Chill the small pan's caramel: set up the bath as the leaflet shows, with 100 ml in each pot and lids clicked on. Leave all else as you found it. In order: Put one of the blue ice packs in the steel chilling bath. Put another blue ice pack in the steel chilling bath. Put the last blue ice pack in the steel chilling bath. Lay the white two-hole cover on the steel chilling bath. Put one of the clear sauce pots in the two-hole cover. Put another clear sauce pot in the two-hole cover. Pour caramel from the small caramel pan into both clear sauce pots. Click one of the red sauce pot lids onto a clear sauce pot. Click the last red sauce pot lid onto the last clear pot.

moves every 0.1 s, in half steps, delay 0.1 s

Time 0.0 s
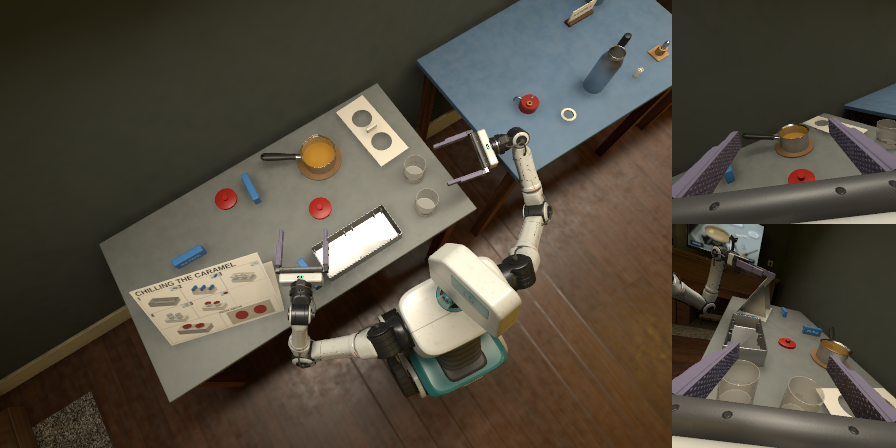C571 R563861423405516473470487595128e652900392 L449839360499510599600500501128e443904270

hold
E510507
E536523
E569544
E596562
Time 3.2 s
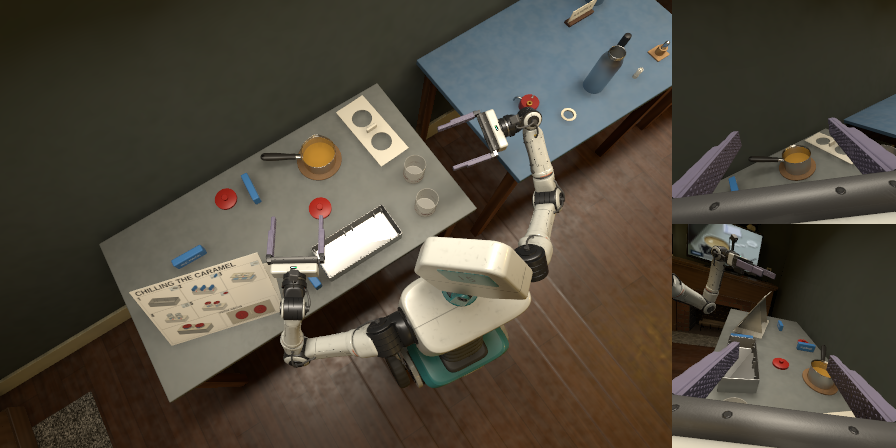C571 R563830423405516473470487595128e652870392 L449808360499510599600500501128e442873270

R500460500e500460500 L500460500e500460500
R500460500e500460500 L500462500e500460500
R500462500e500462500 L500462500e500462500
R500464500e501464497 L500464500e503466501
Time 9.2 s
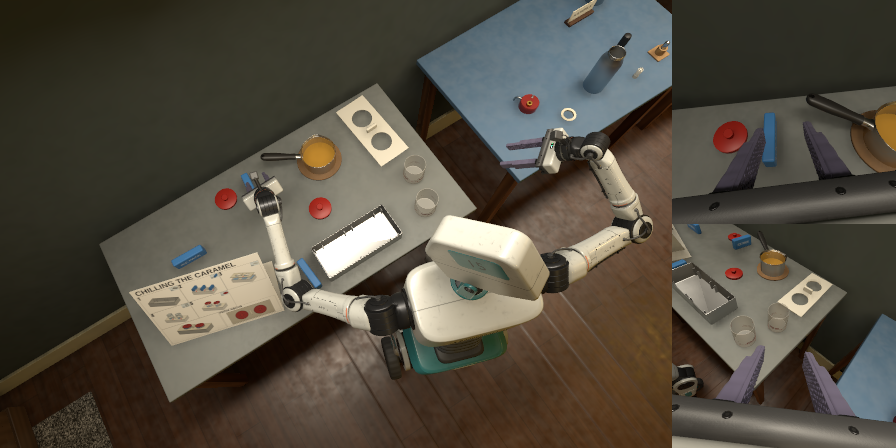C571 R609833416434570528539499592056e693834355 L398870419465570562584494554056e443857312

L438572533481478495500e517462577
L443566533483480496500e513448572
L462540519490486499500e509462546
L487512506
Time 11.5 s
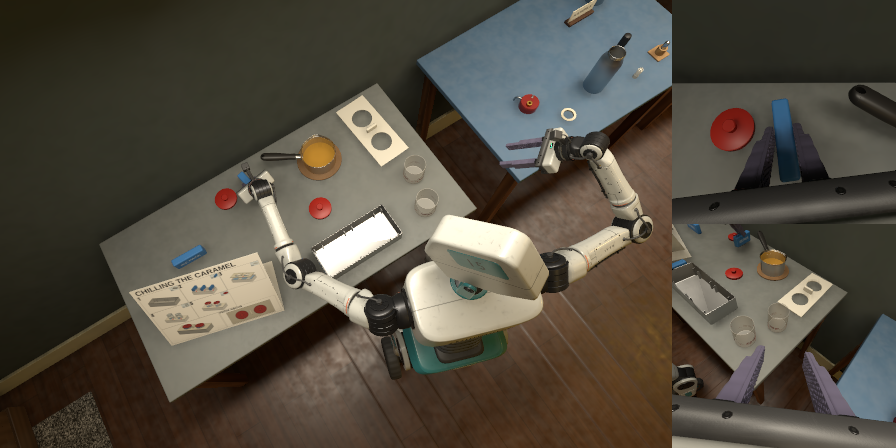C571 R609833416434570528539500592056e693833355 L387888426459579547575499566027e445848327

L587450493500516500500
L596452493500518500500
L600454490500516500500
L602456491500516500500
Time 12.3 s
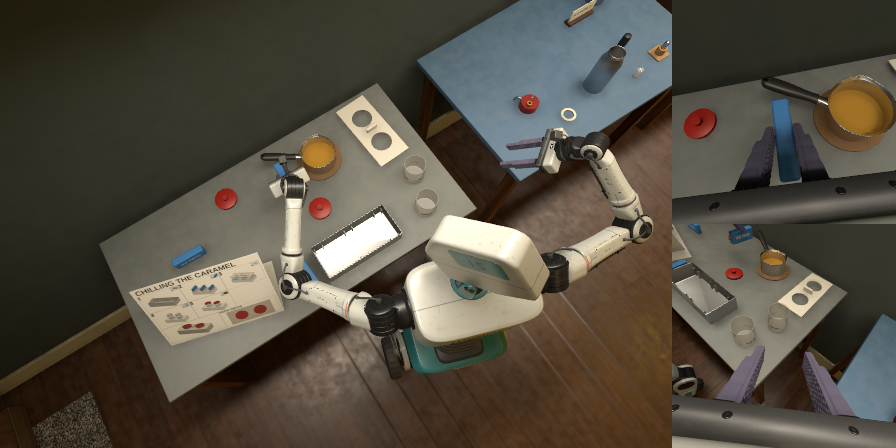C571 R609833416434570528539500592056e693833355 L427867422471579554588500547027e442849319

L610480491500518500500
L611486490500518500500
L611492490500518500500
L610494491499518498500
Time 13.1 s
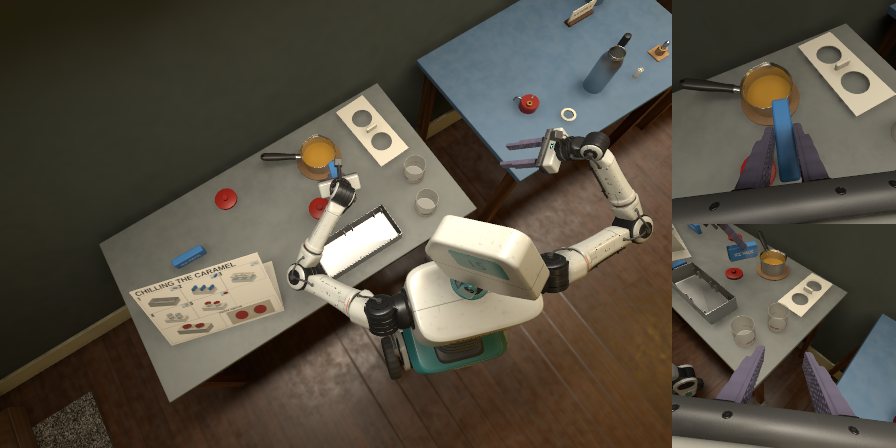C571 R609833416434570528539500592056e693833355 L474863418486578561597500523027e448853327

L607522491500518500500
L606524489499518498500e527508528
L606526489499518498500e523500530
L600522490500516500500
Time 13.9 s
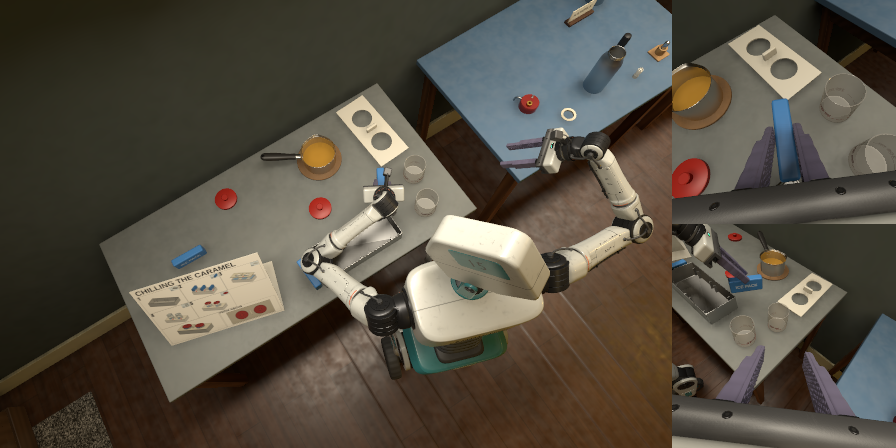C571 R609833416434570528539500592056e693833355 L512871414498579562600500502027e458856338

hold
hold
B499500503
B497500511
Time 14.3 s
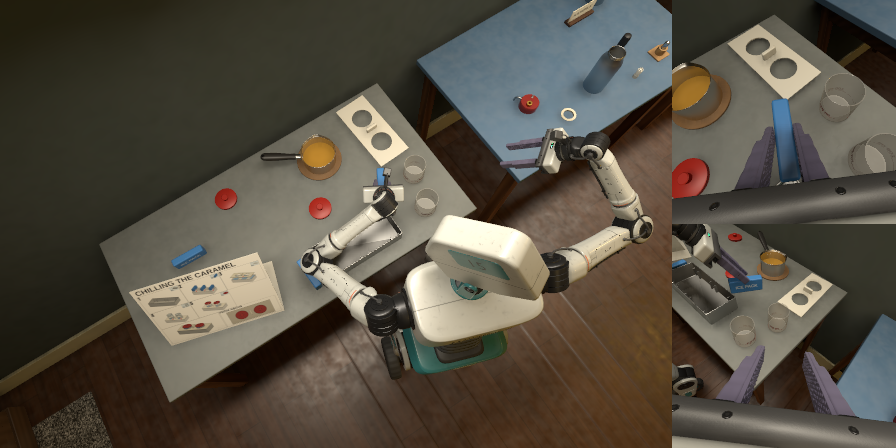C571 R609833416434570528539500592056e693833355 L512872414499579562600500502027e458856337

B495500522
L497498499 B492500533
R497500499 B489500544
B487499553
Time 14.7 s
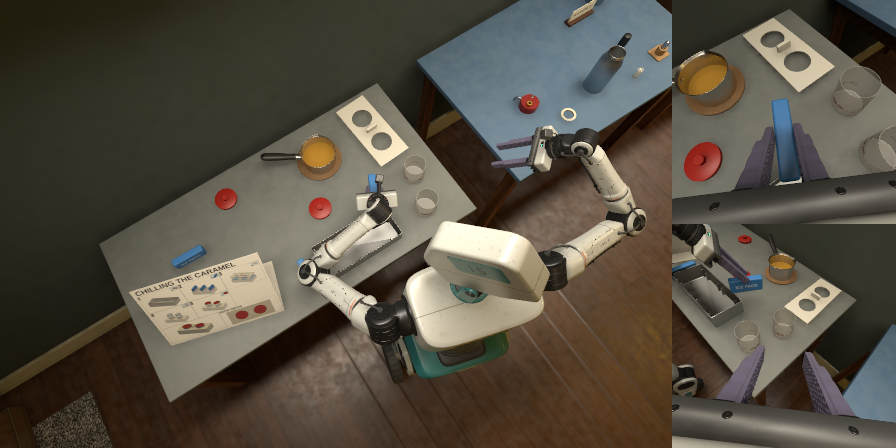C571 R600833416432570523531500595056e689833360 L503872407494579561600500510027e455856328

B485499561
R498500501 L499500498 B484499568
B483499573
B482499577
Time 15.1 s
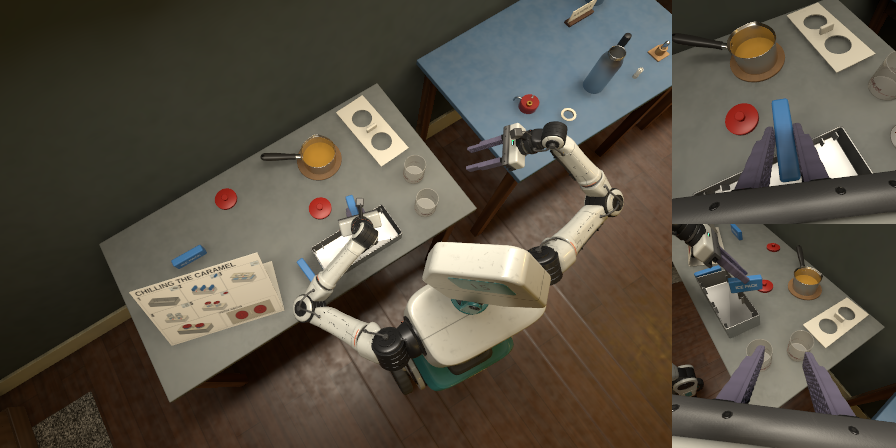C571 R577833414429570509512500599056e677834375 L484872385482579559596500529027e453856301

B481499578
B481498577
B482498575
B483499572
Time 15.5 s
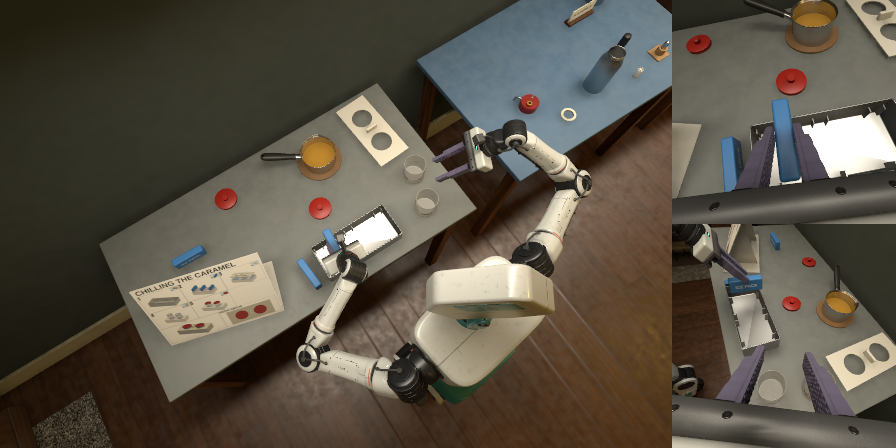C571 R551833404429570492489500599056e657834390 L468872355469579554586500550027e457856266

L500498500 B484499566
B486499559
B488499550
R502500502 B490500540
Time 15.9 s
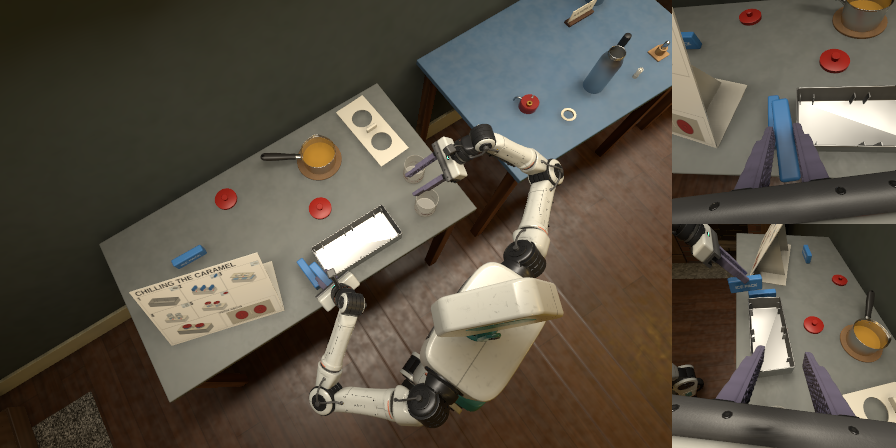C571 R532833392432570479470500595056e638834400 L460871328459579547575500566027e467856237

L500500502 B493500530
L502500502 B496500519
R502500502
hold
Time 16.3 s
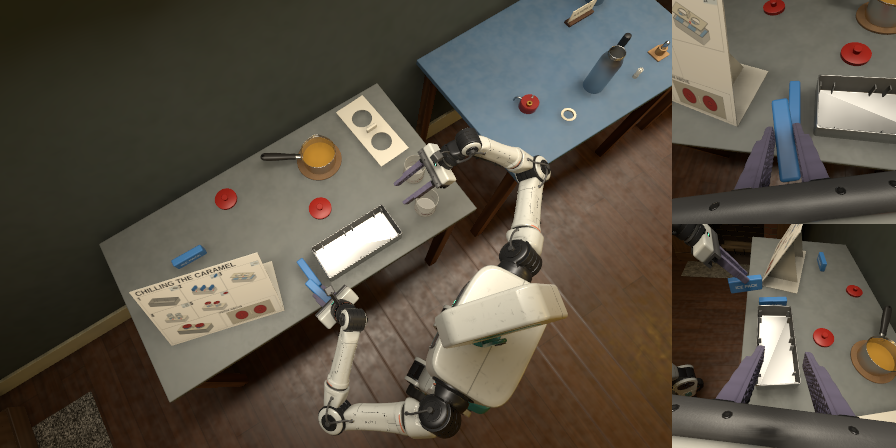C571 R525833386434570474462499593056e628834402 L458872316456579543569500572027e474856224

L501498502
hold
hold
R502500500
hold
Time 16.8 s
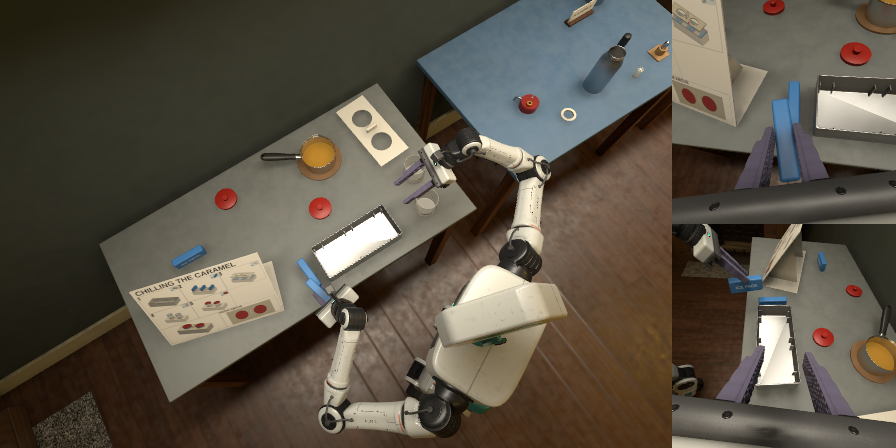C571 R526833387434570474463500593056e629833402 L458871317456579543570500572027e474856225

R500500500
hold
hold
L505498540497508505500e491482531
L510496582492518508500e485466564
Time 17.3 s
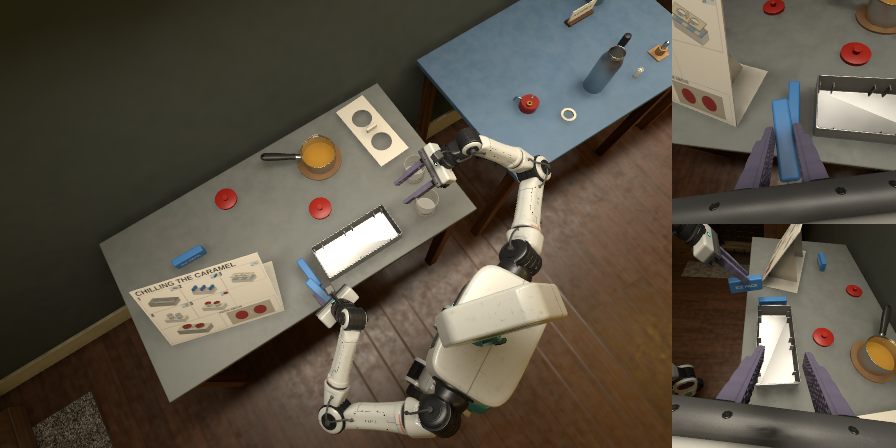C571 R526833387434570474463499593056e629833402 L458872318456579543570500571027e474856224

L512496599491522510500e493468583
L514496598491522510500e502476581
L513496593493522511500
L510500589493520511500
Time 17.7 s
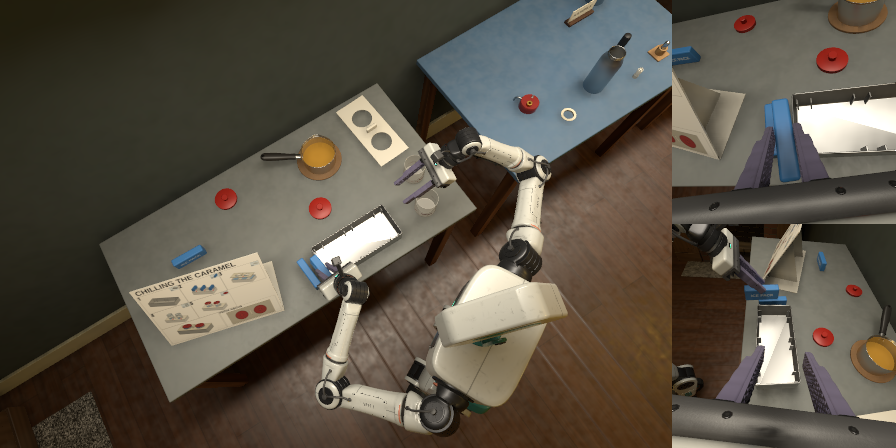C571 R526833387434570474463500593056e629833402 L461871339457579544580511559027e472849241

L507518565496514509500
L506530536
L501524513500504502500
L501508504500502500500
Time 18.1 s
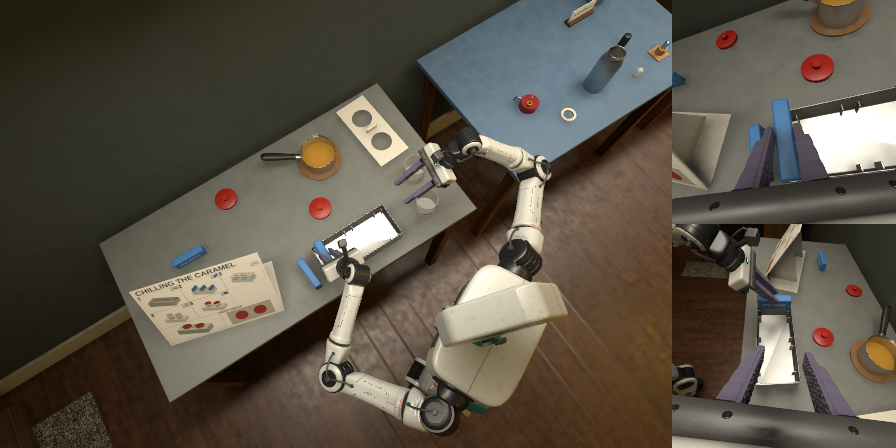C571 R526833387434570474463500593056e629833402 L462875351456578545584517552027e475848251

hold
hold
L500518500
L500538500
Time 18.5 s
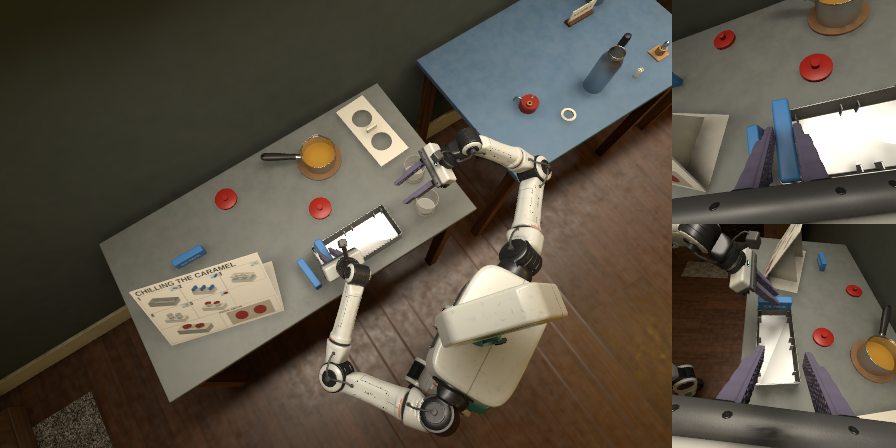C571 R526833387434570474463500593056e629833402 L462876351457578546584517551027e475848251

L500542500
L500532500
L500522500
L500514500
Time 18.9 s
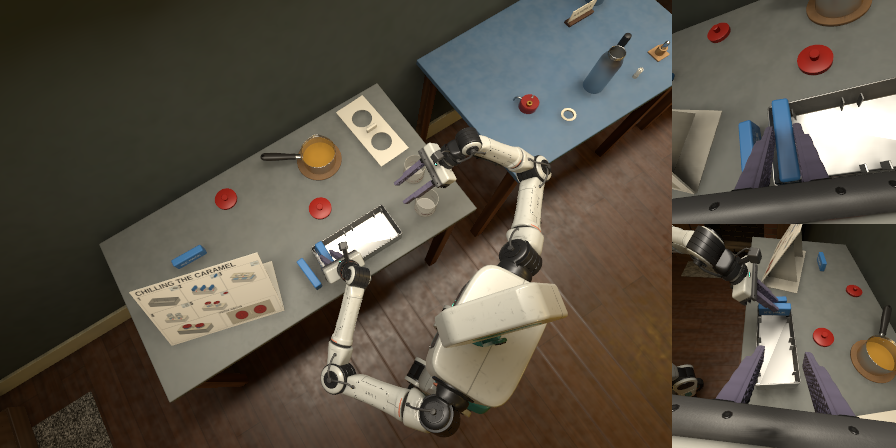C571 R526833387434570474463500593056e629833402 L462884351457578546584517551027e476852250

L506506501
L508502502501500496500
L500504500505502487500
L495504497513500478500
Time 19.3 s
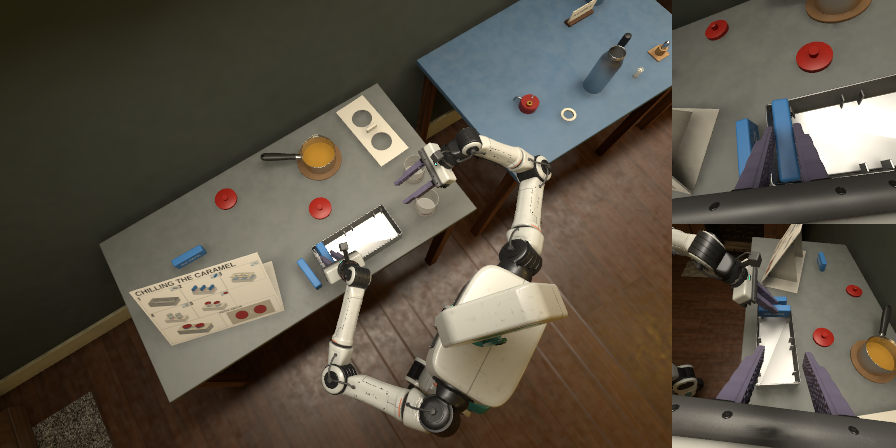C571 R526833387434570474463500593056e629833402 L463886351458578546585515551027e476853250

L493506494515500479500
L495508497509500486500
L496510499504500493500
L500512500
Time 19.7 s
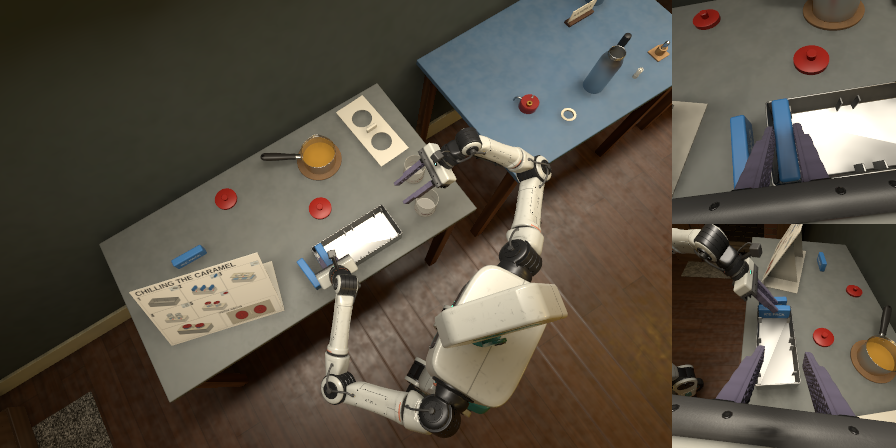C571 R526833387434570474463500593056e629833402 L461887350469579553586500552027e476855243

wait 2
L500498500
hold
L500498500502500500515
hold
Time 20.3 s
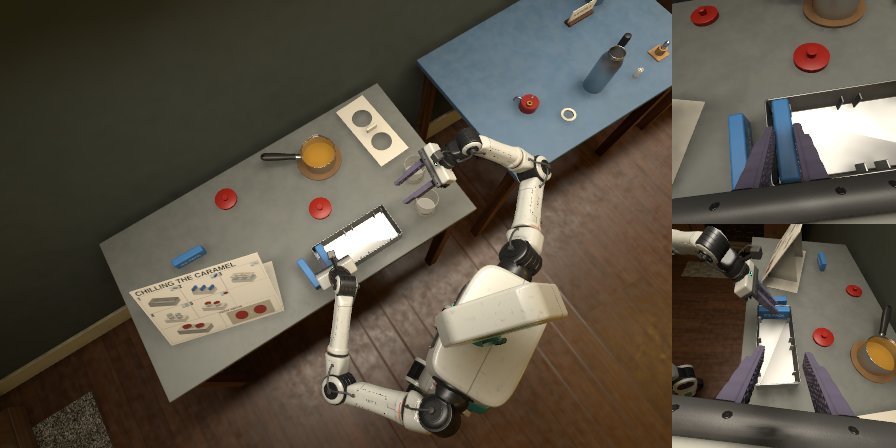C571 R526833387434570474463500593056e629833402 L461889350469579553586499552027e476856243

L500500500500500500500
hold
hold
hold
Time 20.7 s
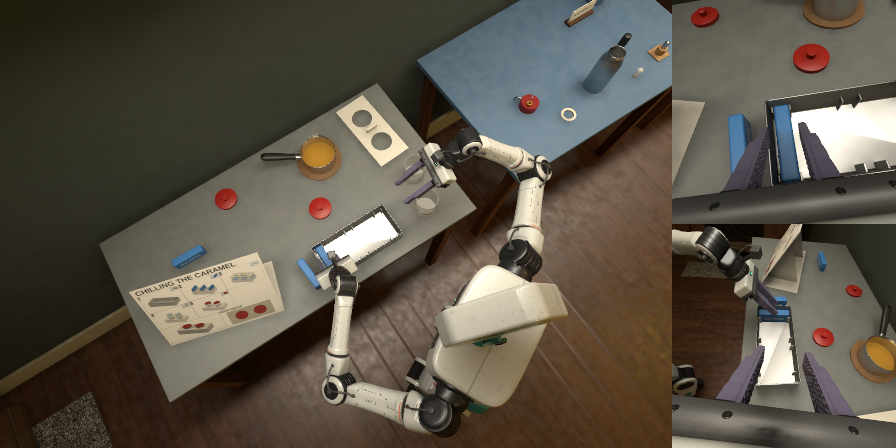C571 R526833387434570474463500593056e629833402 L461889350469579553586499552042e476856243

L500494500
L500460500
L495430497500500500514
L472454481500494500500
L443498464500490500500
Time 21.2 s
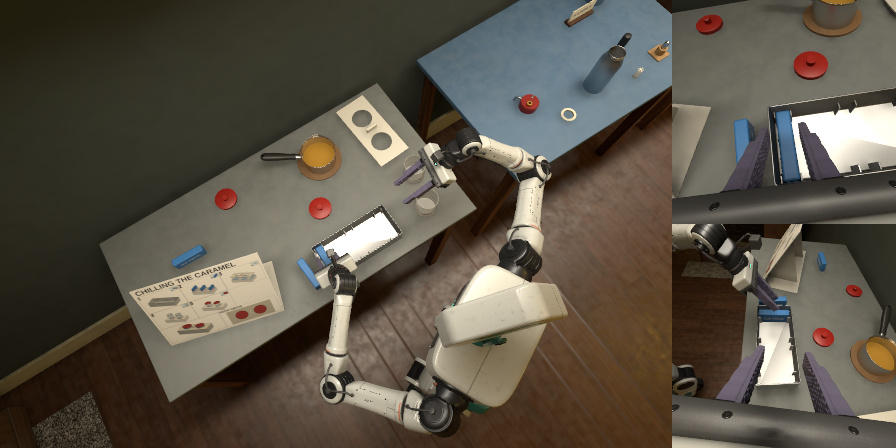C571 R526833387434570474463500593056e629833402 L461881350469579553586499552042e475853244

L425528454500488500500
L425538452498486501500
L452526468
hold
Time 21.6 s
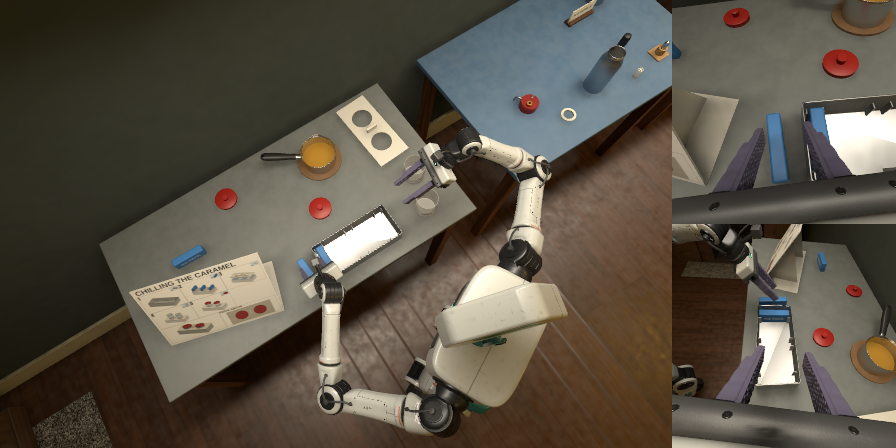C571 R526833387434570474463500593056e629833402 L447884341464579550581500559056e473853236

hold
hold
L500518502
L500536502
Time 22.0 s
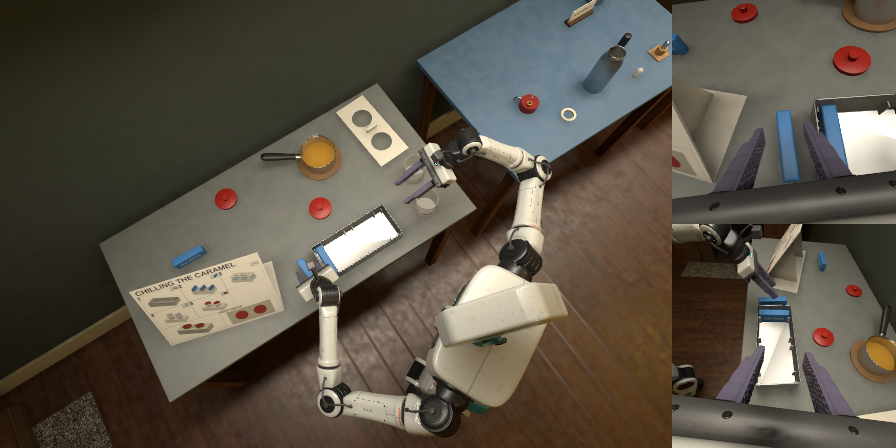C571 R526833387434570474463500593056e629833402 L444885340463579549580500560056e473853235

L501544502502500500500
L501538502502500500460
L500528500
L498514500
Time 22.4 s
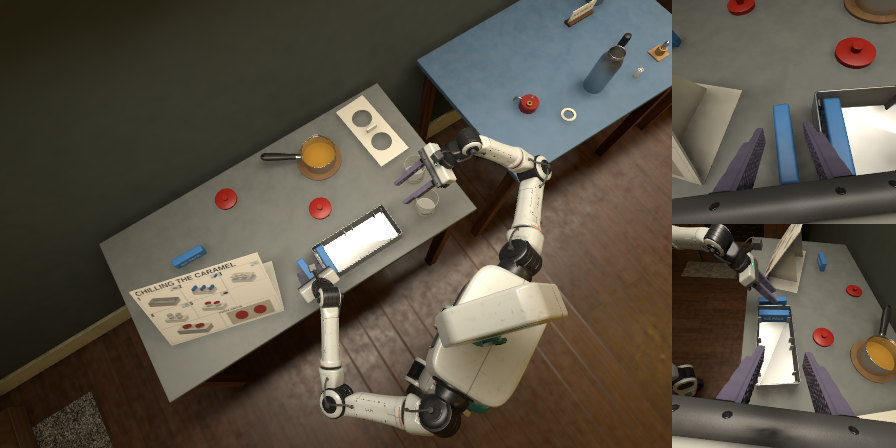C571 R526833387434570474463500593056e629833402 L445893340463579549580500560056e475857234

L500506502
L500502500
hold
hold
